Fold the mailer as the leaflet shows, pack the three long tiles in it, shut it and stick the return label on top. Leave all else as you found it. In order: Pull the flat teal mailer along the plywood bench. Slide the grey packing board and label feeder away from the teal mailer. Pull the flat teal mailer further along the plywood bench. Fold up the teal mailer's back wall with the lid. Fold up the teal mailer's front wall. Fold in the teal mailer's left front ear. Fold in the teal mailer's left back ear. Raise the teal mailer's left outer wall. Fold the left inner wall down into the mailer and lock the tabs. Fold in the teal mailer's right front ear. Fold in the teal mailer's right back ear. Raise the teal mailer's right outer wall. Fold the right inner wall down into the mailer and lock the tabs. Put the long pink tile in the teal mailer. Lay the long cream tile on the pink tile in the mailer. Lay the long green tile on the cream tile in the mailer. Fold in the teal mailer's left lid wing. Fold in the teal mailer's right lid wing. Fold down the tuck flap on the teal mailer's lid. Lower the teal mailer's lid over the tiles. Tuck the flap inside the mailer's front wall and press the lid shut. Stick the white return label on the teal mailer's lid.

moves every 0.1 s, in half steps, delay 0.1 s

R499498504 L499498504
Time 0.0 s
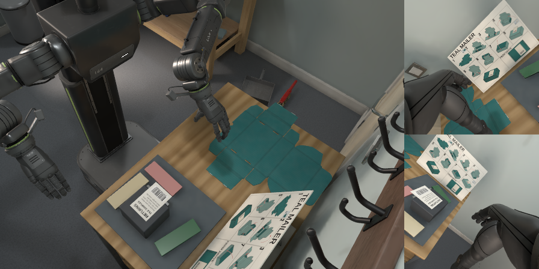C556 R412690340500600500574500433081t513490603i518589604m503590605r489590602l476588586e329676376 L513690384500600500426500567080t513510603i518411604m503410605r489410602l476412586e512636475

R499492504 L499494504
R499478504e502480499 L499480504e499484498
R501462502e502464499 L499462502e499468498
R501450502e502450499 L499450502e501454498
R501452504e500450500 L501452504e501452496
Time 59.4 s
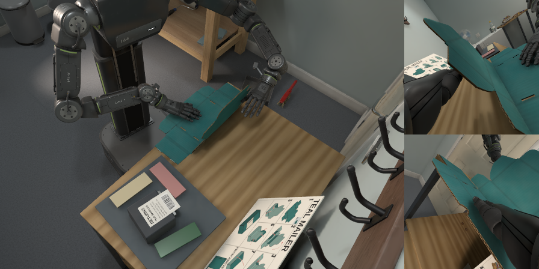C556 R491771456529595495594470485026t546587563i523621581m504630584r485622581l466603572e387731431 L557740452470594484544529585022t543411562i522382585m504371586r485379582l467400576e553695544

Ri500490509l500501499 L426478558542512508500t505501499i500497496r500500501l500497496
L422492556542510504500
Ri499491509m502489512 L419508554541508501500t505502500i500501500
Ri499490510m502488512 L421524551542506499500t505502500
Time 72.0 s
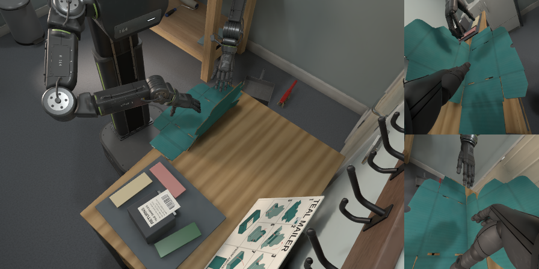C556 R494732435503600501592496538081t513489603i517585605m504590605r490591602l476588586e401686400 L532742491500600500517500599025t547413563i523379582m503371586r485379581l467399574e547659576

hold
hold
hold
B498500505
B492500519
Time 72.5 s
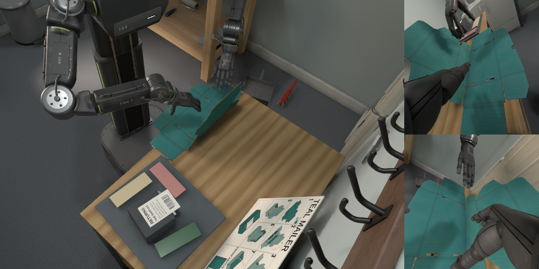C556 R494732435503600502592496538081t513489603i517585605m504590605r490591602l476588586e402686400 L532742491500600500517500599025t547413563i523379582m503371586r485379581l467399574e547659576

B484500538
B478499552
B476499557
B478499553
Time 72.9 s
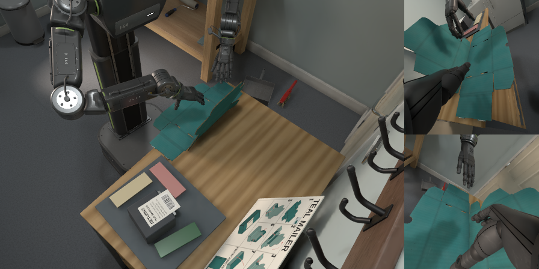C556 R499732448503600502587496549081t513489603i517585605m504590605r490591602l476588586e412686403 L530742508500600500505500600025t547413563i523379582m503371586r485379581l467399574e532658598

B484500540
B492500520
hold
hold
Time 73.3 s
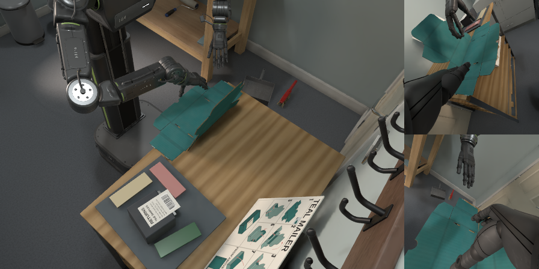C556 R501732460503600502582496557081t513489603i517585605m504590605r490591602l476588586e418686406 L526741522500600500496500600025t547413563i523379582m503371586r485379581l467399574e523659608

hold
hold
hold
hold
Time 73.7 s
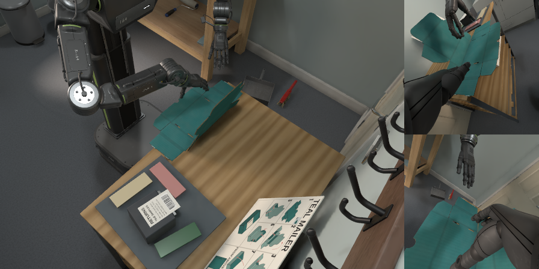C556 R501732459503600502582496557081t513489603i517585605m504590605r490591602l476588586e418686406 L527742521500600500496500600025t547413563i523379582m503371586r485379581l467399574e523659608

hold
hold
R505528477499492501500t499505501i500498500m499495500r500495500l501497502 L457520496496494499500
R509556454499486501500m499494500r500494500 L415542492491488498500
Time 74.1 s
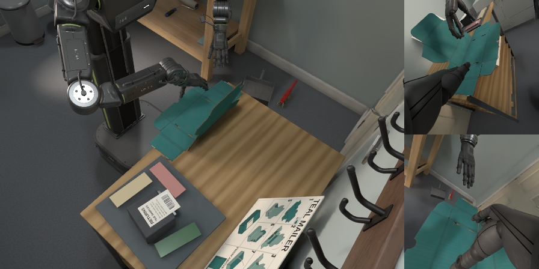C556 R501732459503600502582496557081t513489603i517585605m504590605r490590602l476588586e418686406 L527742522500600500496500600025t547413563i523379582m503371586r485379581l467399574e523659608

R514580434497480503500t500505501r500494500 L378558488489484498500
R518590424499478504500t500507501i500503499m500499500l500498501 L362562481484484499500
R519592420497478503500t500521502i500496501m500496501 L359562479482482499500
R520588426497478503500t500501500i501503499m500498500 L360562474480482498500
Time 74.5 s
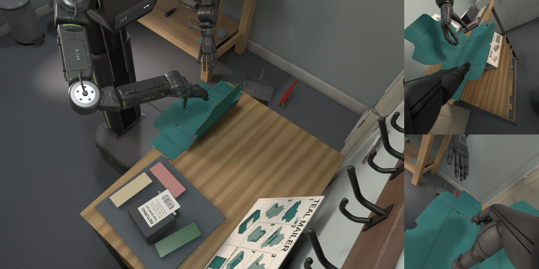C556 R503744450501600502576498565073t513497605i517580607m503585605r490584602l477584588e419688407 L510751520501600496488504599025t547413563i523379582m503371586r485379581l467399574e525668604

R512564446t500509501i501500500m500496500 L370568464480482498500
R506540470t500490499i500505498m500500499 L380574450480482498500
R504532484i500504498m500501500 L397584432481484497500e462646427
R505536491 L412590419481486497500e453642418
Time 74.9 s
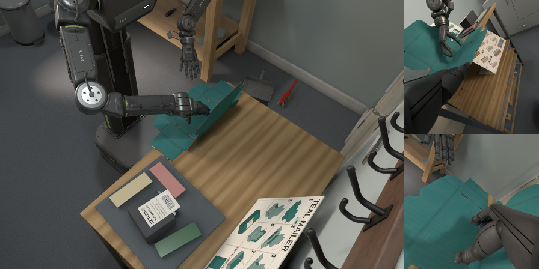C556 R506754442499600501571500571066t513502606i517579607m503582605r490583602l477584588e422690409 L490762514503599487479514597025t547413563i523379582m503371586r485379581l467399574e521689596

R504540493t500496499i500504498 L423592407483488495500e444632410
R501538496i500504498 L435588399483490495500e438618408
L464564385487492496500e452592404
R497520500t500502500i500507498l500501500 L491532380491494498500e475564406
